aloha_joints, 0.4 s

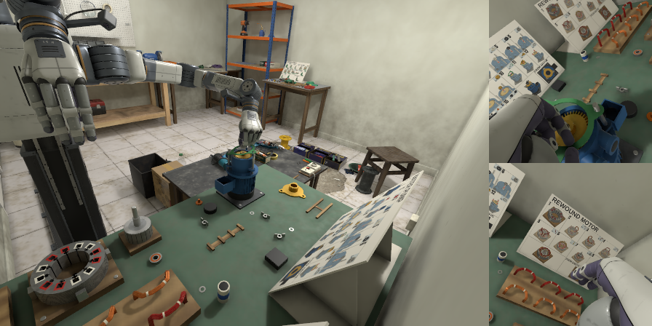R joints 141 -2 -111 104 -80 66 -79, 439 115 387, 0 1 -100, 100 0 0, 96, tips 15 -12 123, 21 106 124, 4 106 125, -13 107 122, -28 104 102. L joints 109 119 -111 96 117 -67 -48, 308 572 187, -4 -19 -98, -92 38 -4, 0, tips 18 -35 106, 19 -53 108, 7 -44 65, -10 -42 58, -22 -41 53. Torso joints 705. Base. Camera 920 115 537, -69 54 -48, 59 81 6
[1.906, 2.073, -1.937, 1.678, 2.040, -1.165, -0.844, 0.00, 0.018, -0.035, 0.106, 0.019, -0.053, 0.108, 0.007, -0.044, 0.065, -0.010, -0.042, 0.058, -0.022, -0.041, 0.053, 2.466, -0.041, -1.942, 1.807, -1.405, 1.146, -1.374, 1.00, 0.015, -0.012, 0.123, 0.021, 0.106, 0.124, 0.004, 0.106, 0.125, -0.013, 0.107, 0.122, -0.028, 0.104, 0.102, 0.705, 0.000, 0.000, 0.000]

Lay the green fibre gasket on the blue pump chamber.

[1.896, 1.992, -1.963, 1.557, 2.140, -1.270, -0.794, 0.00, 0.018, -0.039, 0.104, 0.019, -0.049, 0.106, 0.007, -0.044, 0.066, -0.010, -0.042, 0.057, -0.021, -0.041, 0.052, 2.465, -0.042, -1.942, 1.804, -1.404, 1.147, -1.376, 1.00, 0.015, -0.012, 0.123, 0.021, 0.106, 0.124, 0.004, 0.106, 0.125, -0.013, 0.107, 0.122, -0.028, 0.104, 0.102, 0.705, 0.000, 0.000, 0.000]
